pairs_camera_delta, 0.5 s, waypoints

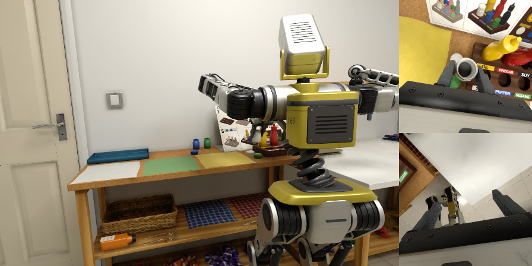R 720 -70 1019, 4 99 15, 98 0 -22, 110. L 300 8 1144, -9 77 63, 97 -7 23, 43. Base. Camera 301, -4 -99 -15

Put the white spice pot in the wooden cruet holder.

R: position x=+0 y=+0 z=+0 | L: position x=+71 y=+23 z=+13 rotation rx=+0.0 ry=+0.2 rz=-0.2 grip=-8 | base forward=+0 left=+0 turn_left=+0.0
